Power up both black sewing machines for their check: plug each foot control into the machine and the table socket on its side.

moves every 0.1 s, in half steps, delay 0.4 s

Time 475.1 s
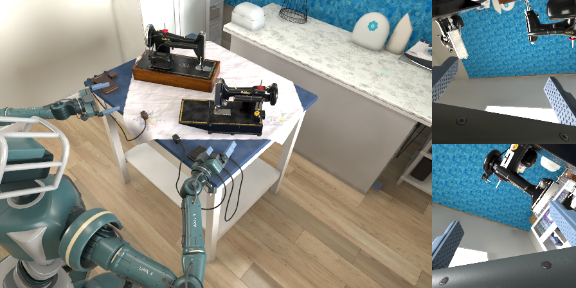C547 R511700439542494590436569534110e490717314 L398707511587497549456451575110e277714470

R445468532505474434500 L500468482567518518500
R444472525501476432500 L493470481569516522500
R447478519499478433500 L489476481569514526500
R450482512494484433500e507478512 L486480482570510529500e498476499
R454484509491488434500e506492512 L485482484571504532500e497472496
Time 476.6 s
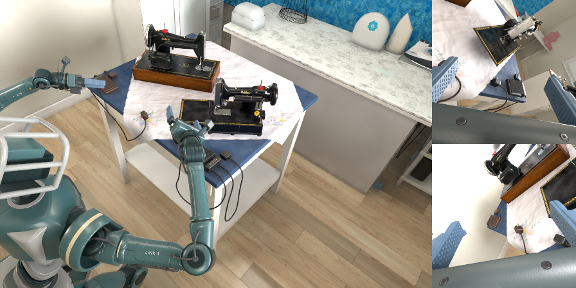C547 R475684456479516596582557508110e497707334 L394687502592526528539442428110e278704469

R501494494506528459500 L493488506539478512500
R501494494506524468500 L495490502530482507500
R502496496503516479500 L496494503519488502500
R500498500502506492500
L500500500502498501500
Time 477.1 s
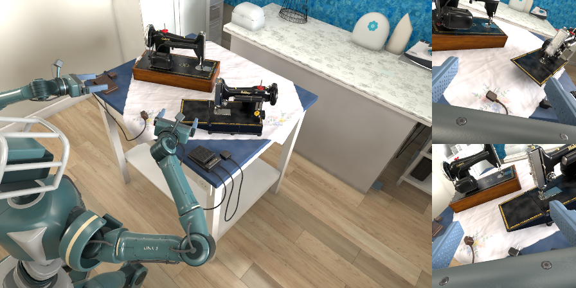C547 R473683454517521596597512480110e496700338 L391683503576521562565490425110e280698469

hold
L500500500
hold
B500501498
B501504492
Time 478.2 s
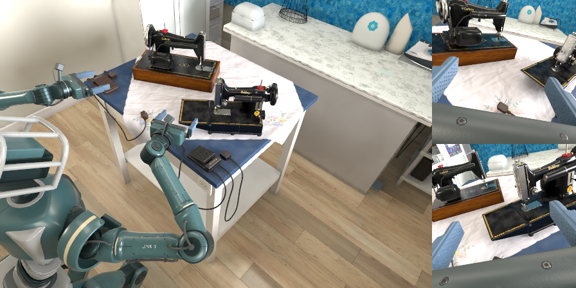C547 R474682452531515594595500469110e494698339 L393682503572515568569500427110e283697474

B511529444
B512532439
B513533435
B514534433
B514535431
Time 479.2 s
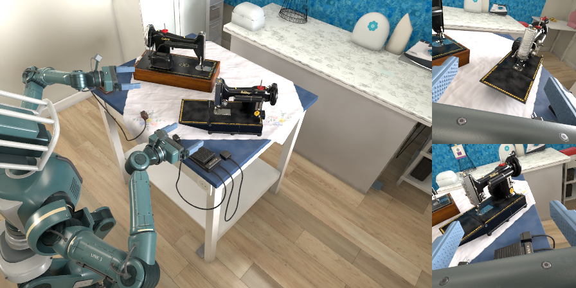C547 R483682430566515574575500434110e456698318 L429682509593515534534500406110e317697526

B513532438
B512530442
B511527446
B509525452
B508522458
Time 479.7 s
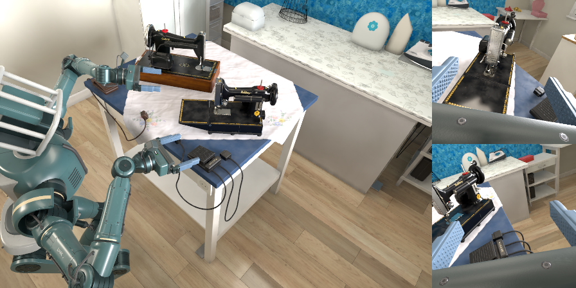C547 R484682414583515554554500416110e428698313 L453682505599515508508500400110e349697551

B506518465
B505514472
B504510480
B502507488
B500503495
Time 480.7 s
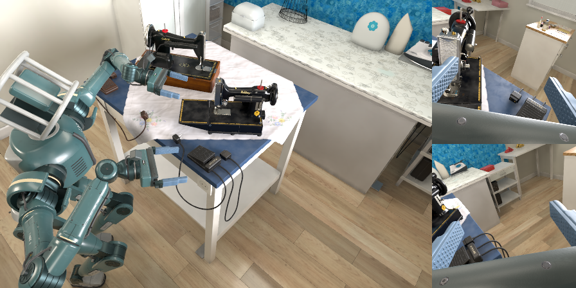C547 R480682399594515530530500405110e400698316 L475682495597515481481500402110e386697567

B475519492
B472522490
B468525489
B464527488
B461529487
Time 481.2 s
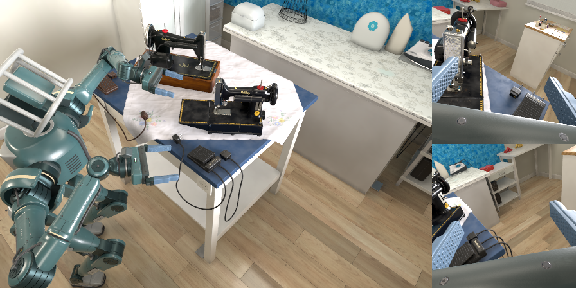C547 R473682401595515528529500404110e391698320 L469682497597515480479500402110e381697571

B459531486
B456534485
B454535485
B452536484
B451538483
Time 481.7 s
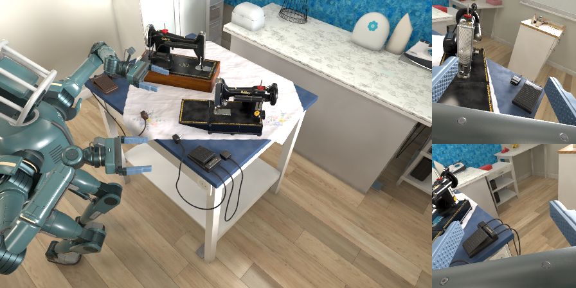C547 R452682409596515524524500403110e367698332 L452682505596515475475500403110e368697582

B450539483
B450539483
B449538483
B450538483
B451538484
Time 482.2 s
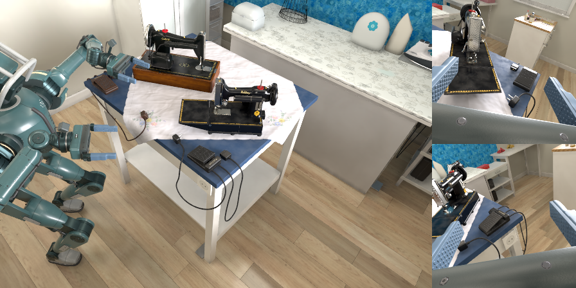C547 R423682421597515518518500402110e333698350 L429682517594515470469500405110e350697600

B452537484
B453536484
B455534485
B457532486
B460530487
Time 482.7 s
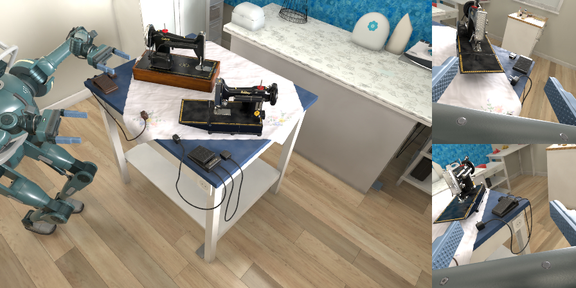C547 R393682437598515512512500401110e298698371 L405682533592515464463500407110e331697620

B463528487
B467526488
B470523490
B474520492
B478516493
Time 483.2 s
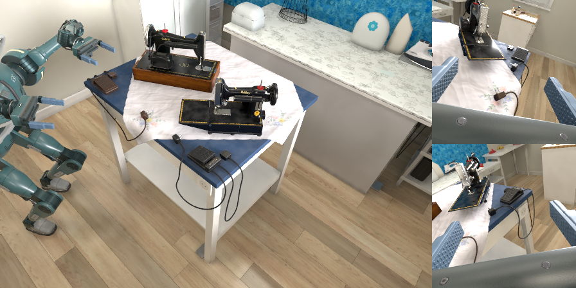C547 R367682452599515506506500400110e269698392 L385682547590515458458500409110e316697638

B482513494
B487510495
B492507497
B496503499
hold
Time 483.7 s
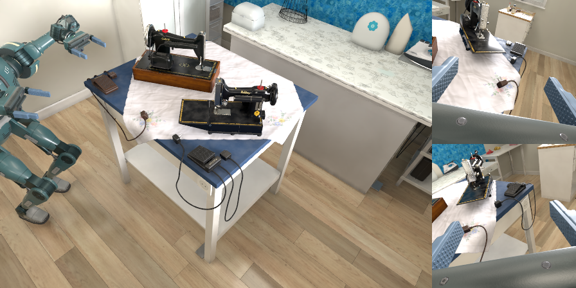C547 R351682463599515503503500400110e251698406 L372682557588515455455500411110e307697651

hold
hold
hold
hold
L496520518503502504460
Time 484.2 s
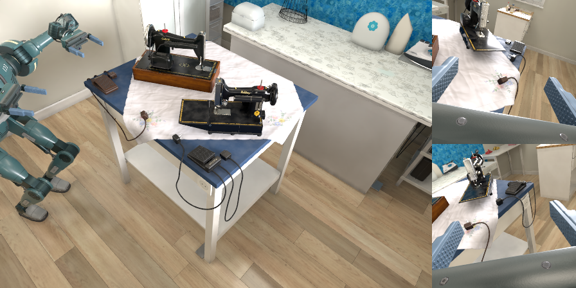C547 R347682466599515502502500400110e246698410 L369682560588515454454500411110e305697654

L492540540506506510460
L489558561510508516460
L487568569512510517465
L486572573512512517500
L487574574511512519500
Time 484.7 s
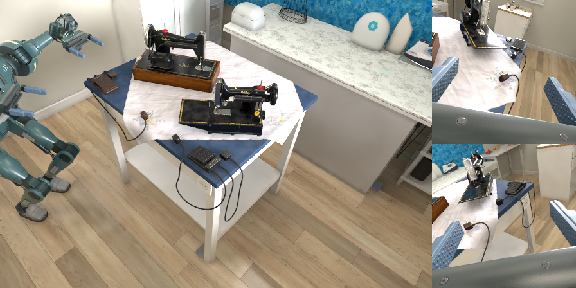C547 R347682465599515502502500400110e246698410 L368685562587517453453500412105e304699655

L486574573513510519500
L485572575513510519500
L485572575514510518500
L485574575514512518500
L486570571514512518500
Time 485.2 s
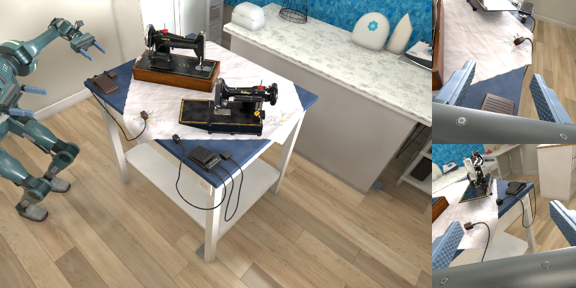C547 R347682466599515502502500400110e246698410 L365704582577536448444501417066e286711667

L486564567512510517500e463524503
L489550552509506513500e474518503
L493534534507504508500
L497518516
L499504506
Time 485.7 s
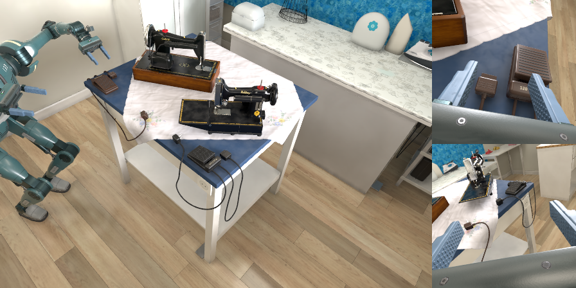C547 R347682466599515502502500400110e246698410 L360724602564555447436501423065e269718672

L499500502499500502500
L500500500
hold
hold
hold
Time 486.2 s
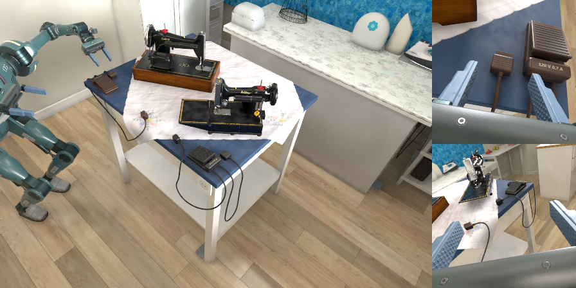C547 R347682466599515502502500400110e246699410 L359730609560560447434500425065e265721673

L511512490501500498480
L525526481
L527532480500502500500
L522534482
L521532483
L518532484
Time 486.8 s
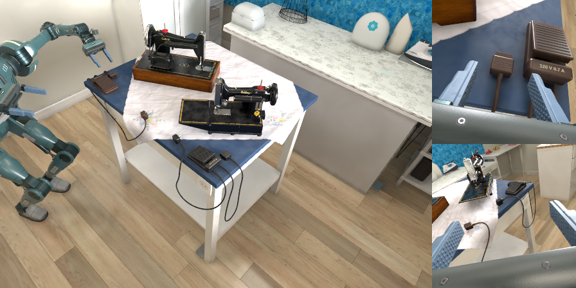C547 R347682466599515502502500400110e246699410 L361732607560560447433500425060e265721673

L515528487
L511524492
L504514495
L501504498
hold
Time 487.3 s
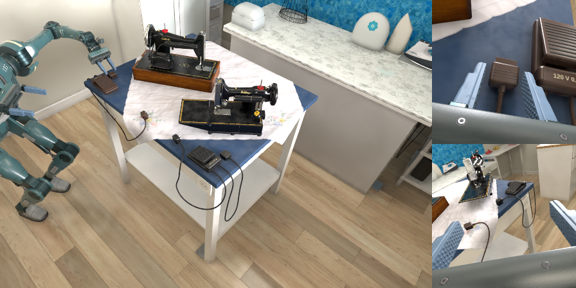C547 R347682466599515502502500400110e246699410 L367742602559560446433500426045e272718672

hold
L500500500502500501460
L500500500502500501460
L500498500500500500460
L500498500500500500490
L500500500500500500490
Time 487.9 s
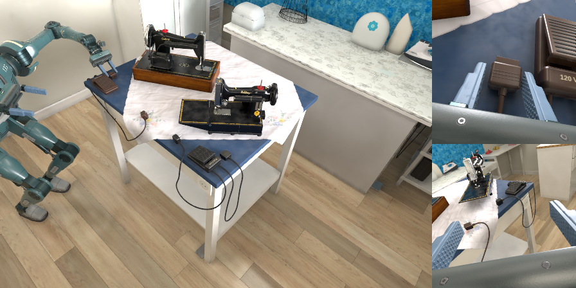C547 R347682466599515502502500400110e246699410 L368744601559560446433500426045e273718671

L500500500500500500490
L500500500500500500490
hold
hold
hold
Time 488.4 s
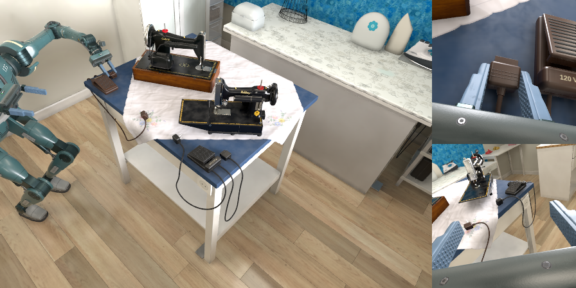C547 R347682466599515502502500400110e246699410 L367744601559561447433500426037e273718671

L500486500
L496464503
L493440506
L491420509
L503416512499494497500
L524420520498482495500
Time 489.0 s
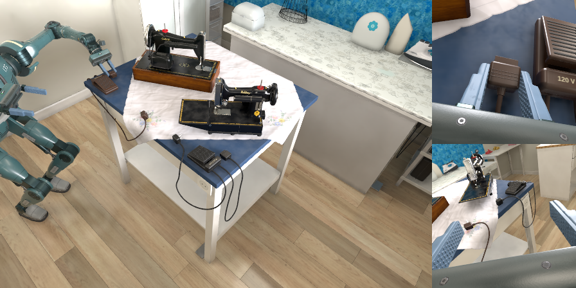C547 R347682466599515502502500400110e246699410 L367740602559561447433500426037e273718671

L546442528496468494500
L568474534495458491500
L580496538494452488500
L582504541494450488500
L580506536495456491500
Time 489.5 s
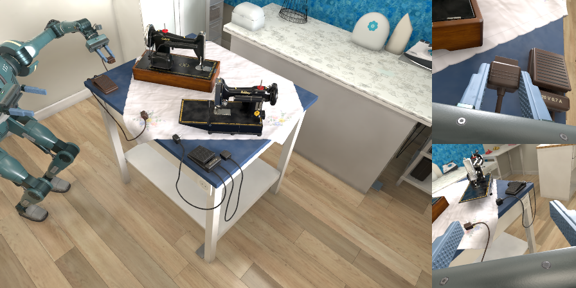C547 R347682466599515502502500400110e246699410 L370721606565559452440501420037e276716671

L579508524497466492500e548482478
L567508512499476493500e543480480
L548506501
L529506496
L512504497
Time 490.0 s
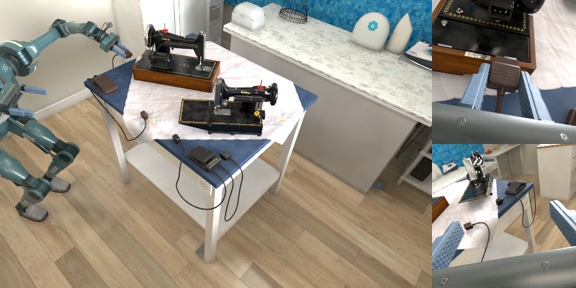C547 R347682466599515502502500400110e246699410 L392720615584551482478500402037e286713668

hold
L500500500
hold
hold
hold
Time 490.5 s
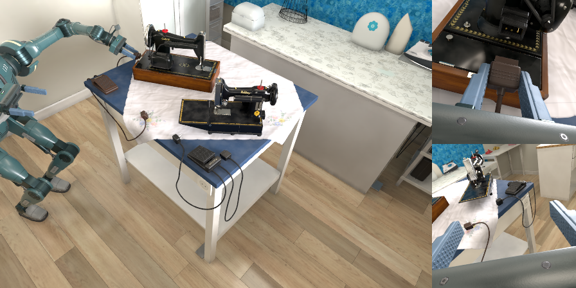C547 R347682466599515502502500400110e246698410 L401721616586549488486501401037e294710664

hold
hold
hold
L500500500
hold
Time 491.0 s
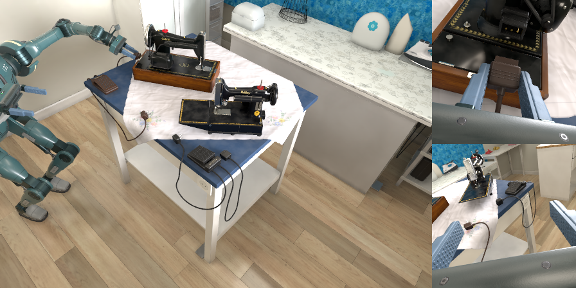C547 R347682466599515502502500400110e246698410 L401721616586549488486501401037e294710664

hold
hold
L514494498496498498500
L530488497495496496500
L533488496
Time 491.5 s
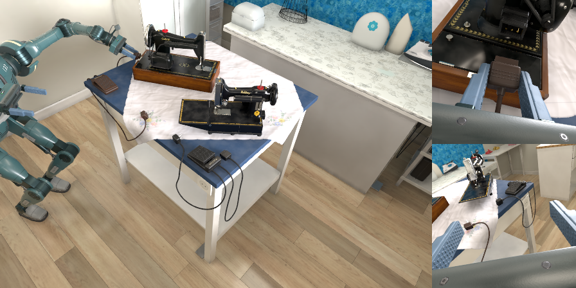C547 R347682466599515502502500400110e246698410 L401721616586549488486501401037e293710664

L524490496497498496500
L512494497
hold
hold
hold
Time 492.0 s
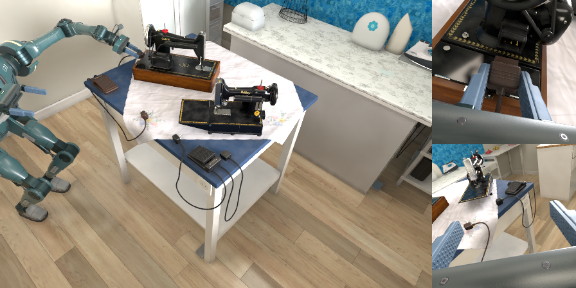C547 R347682466599515502502500400110e246698410 L407719615588546488488498401037e298709661

hold
hold
hold
hold
hold
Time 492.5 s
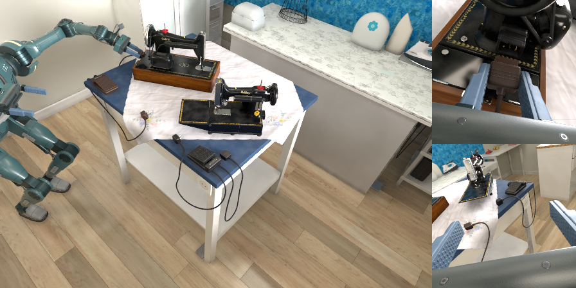C547 R347682466599515502502500400110e246698410 L408719615588546488488498401037e298709661

hold
hold
hold
L512500499500496496500
L520500496500494491500
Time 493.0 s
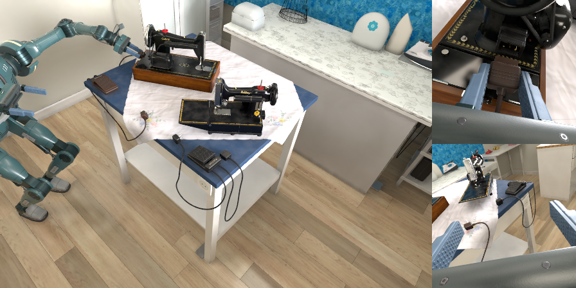C547 R347682466599515502502500400110e246698410 L408719615588546488488498401037e298709661

L522502495500494491500
L521500497500492491500
L519500498
L513500495
L508500497
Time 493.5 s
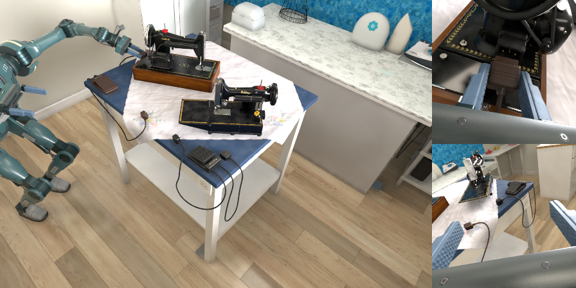C547 R347682466599515502502500400110e246698410 L410719614590542491490498400037e299709660

hold
L502502496
L502504492
L502508492
L502510496
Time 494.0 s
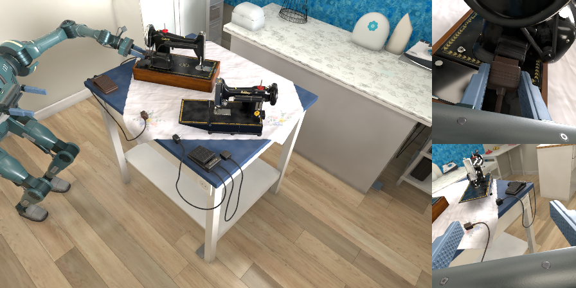C547 R347682466599515502502500400110e246698410 L414719614591540493493499400037e302709658

L503506499501506507500
L506504501503510517500
L508500502504512524500
L507496503505512527500
L507496503505512522500
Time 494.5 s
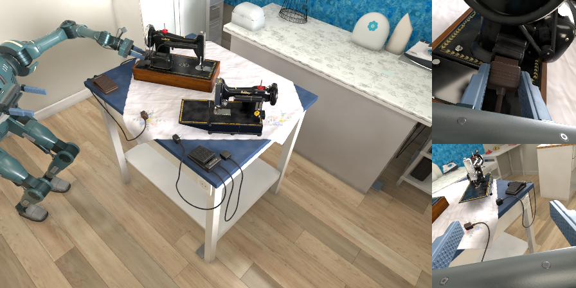C547 R347682466599515502502500400110e246698410 L414720613592540493493499400037e303709658

L506498501504510515500e517480484
L504498500
L505498498502502501500
hold
hold
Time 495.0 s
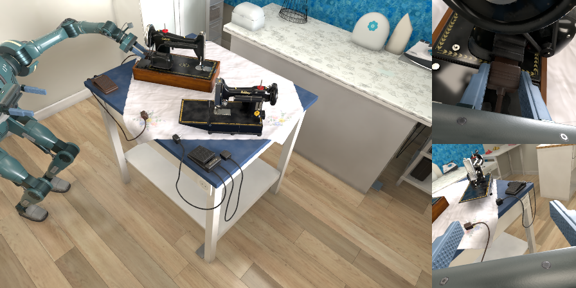C547 R347682466599515502502500400110e246698410 L415719614580559485482500402037e306705655

hold
hold
L510500498499500497500
L514500498
L522500495
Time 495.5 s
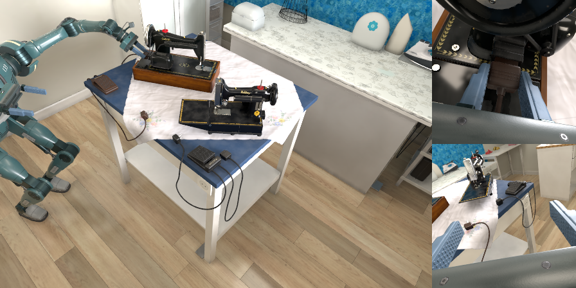C547 R347682466599515502502500400110e246699410 L415719614578561485480500402037e307703654

L528500493498500495500
L527500495
L527500495
hold
L520500496
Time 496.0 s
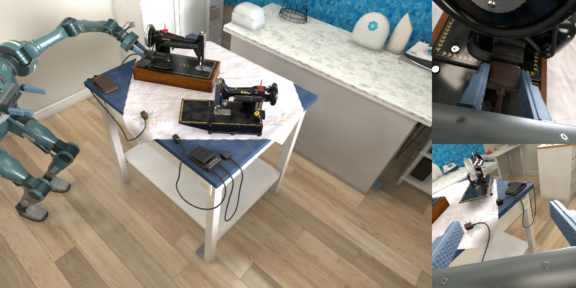C547 R346682466599515502502500400110e246699410 L416719614578561485480500402037e308703653

L514502498500498496500
L505502498
L500502500499498497500
L496502500500498500500
L494500499
hold
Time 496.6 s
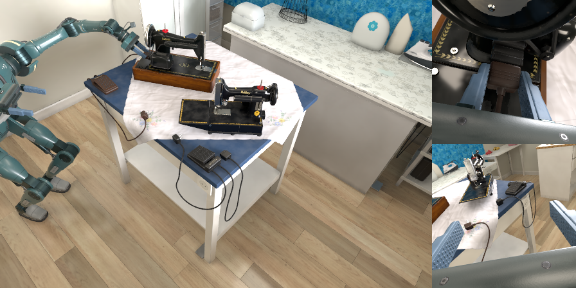C547 R346682466599515502502500400110e246699410 L416719613578561484480500402037e308703653

hold
L498498499500500500500
hold
hold
hold
L500498500
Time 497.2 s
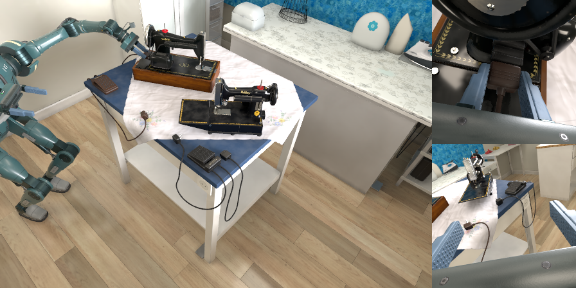C547 R347682466599515502502500400110e246699410 L416719613578560485481500402037e308703653

hold
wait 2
R518516513500496500460 L498500499500500500518
R540536528500492500460
R558552541501488503460
R566558549501486503465 L496500503
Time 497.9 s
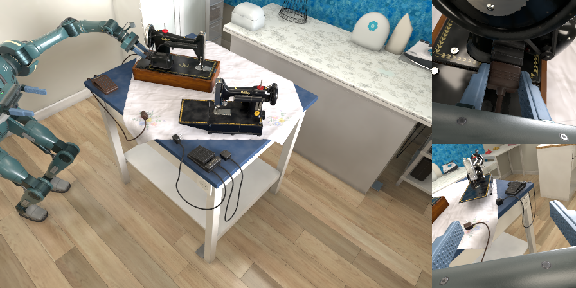C547 R347682466599515502502500400110e246699410 L416719613578561485481500402037e308703653

R568562552502486501500 L477490507
R568564552502486501500e560516522 L453478511
R568564552501484503500 L437460512
R568562552499484502500 L430446513498502499500
R569564550502486501500 L435432511498504499500
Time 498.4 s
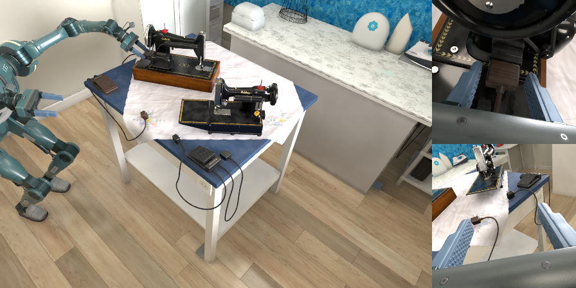C547 R362696477598517513513501401073e260702414 L414718614578561485481500402055e306703654

R569564550502486501500 L445424509500506500500
R569562550502484501500e555524539 L450422507499506497500
R569562550502484501500 L455428507499506497500
R568562552501486503500 L466444506
R567562549499486502500e553540552 L479462503500502500500
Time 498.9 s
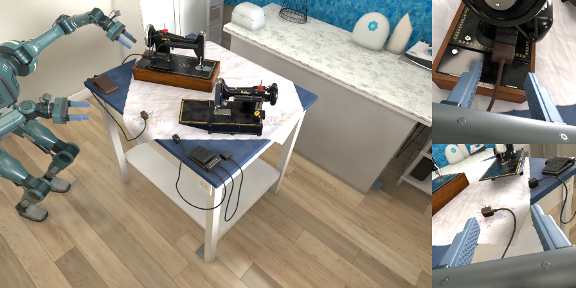C547 R379712490595518526526503403065e274707420 L398704617579560483479500402055e298704660

R566560549500486500500e547544555 L490482502500502500500
R561556544502486501500e543536558 Le495494502
R548542534502490501500
R532526522500494500500
R517514510
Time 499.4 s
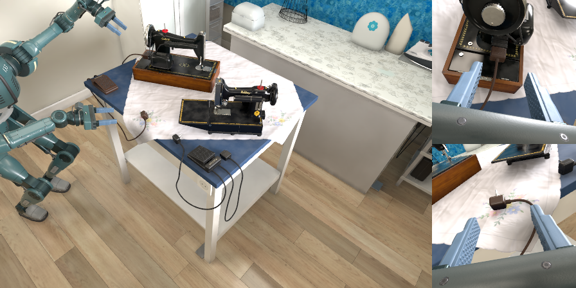C547 R400731506589519541541504409065e292718436 L389689619579558480475500403055e295702661

hold
hold
hold
R512498512498508504487
R524496525496516509500
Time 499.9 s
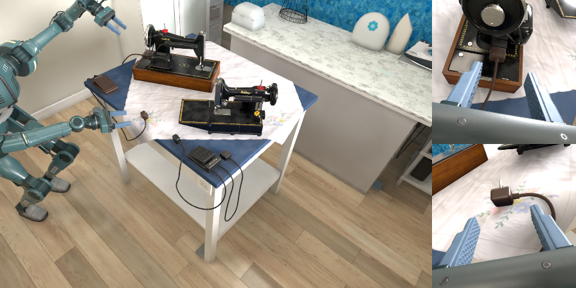C547 R408738512586520546546504411065e298721445 L389689619579558480475500403055e295701662

R530500530495518511500
R535502525494516508500
R537506520
R534510516499504502500
R530512512
R524510509
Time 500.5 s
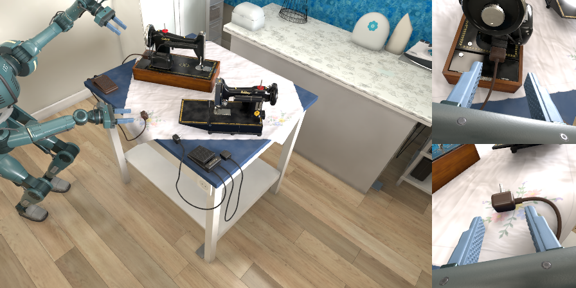C547 R412737516589525537538504407052e302719452 L389689619579558480475500403055e295701662

R514504504
hold
hold
hold
R500500500500500500460 L490500473499504497500
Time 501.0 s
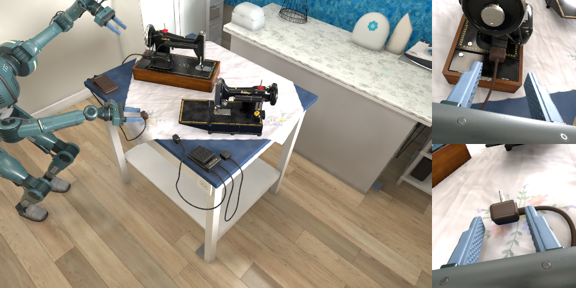C547 R421740520590528533533503406052e306718465 L389689619579558480475500403055e295701662

R500500500500500500460 L478500443498508495500
R500500500500500500460 L467502420498510495500
R500500500500500500460 L463502405496514494500
L462502398497516492500
R498498499 L461502400497514492500
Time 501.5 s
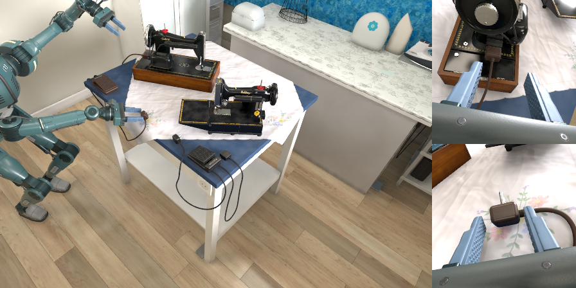C547 R422740521590528533533503406045e306718466 L387689614579557478473500404055e295701662

R488478492502498501500 L461502404496514494500
R475458484505496504500 L463502410498514495500e517480484
R449462482514490513500 L472500429498512495500e510480487
R422482487524482525500 L481498451497508496500
R412502494529478532500e464480421 L491500476
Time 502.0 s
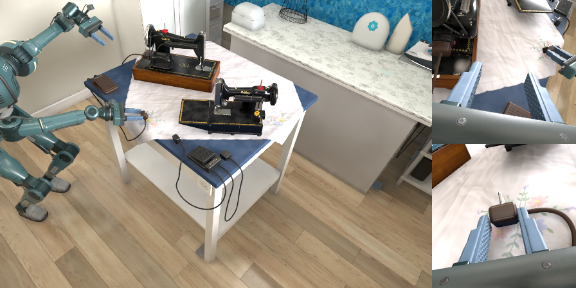C547 R421739520590528533533503406034e306718466 L377689588579551466461500408055e297700660

R409516501532476535500e463518427
R410526513534474536500
R412530523532474535500
R417540536532474535500
R421546549532474535500
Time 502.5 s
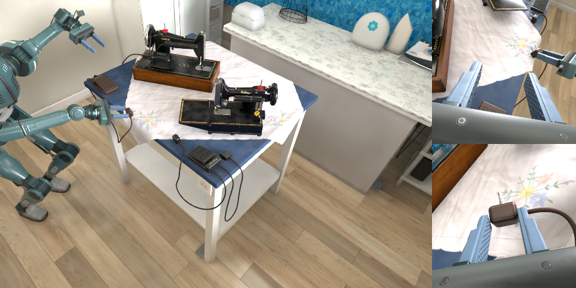C547 R401735517575539553543533416034e297711444 L371689574578548460454499411055e300696657

R428552559533476533500 L500500500
R434556564531478532500
R440558567529480532500
R440556567528480531500
R440556567528478531500
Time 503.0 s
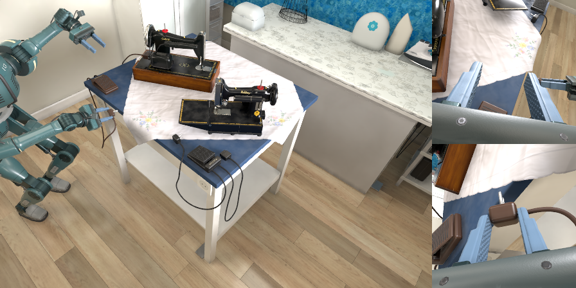C547 R380744526549540578543566439035e292724438 L371689574578548459454499411055e300696657

R438556566529478532500
R438556566529480532500
R440554562528480531500
R443552559526480530500
R447548557525482527500
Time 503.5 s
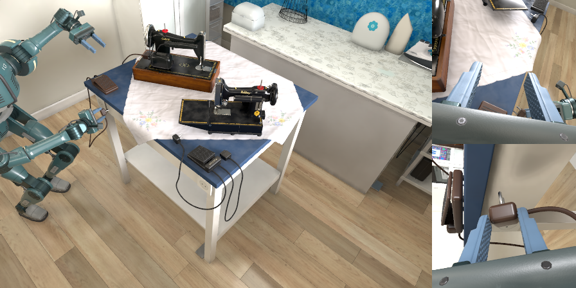C547 R362760544521526594529591468035e291744445 L371689574578548460454499411055e300696657

R459536545521488521500
R471524528513492515500
R485512513506494507500
hold
hold
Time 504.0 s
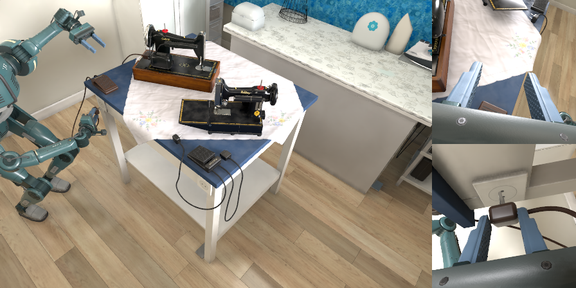C547 R347773561498504600505600496035e288762459 L371689574578548460454499411055e300696657

hold
hold
R497494512
R493488523502500501500
R497488525501498503500
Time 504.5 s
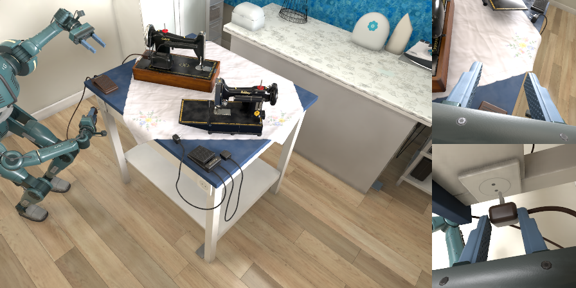C547 R344775563495500600500600500035e287765463 L371689574578548460454499411055e300696657

R502492519501498503500
R507496514
R510498511
R510500511
R510500511
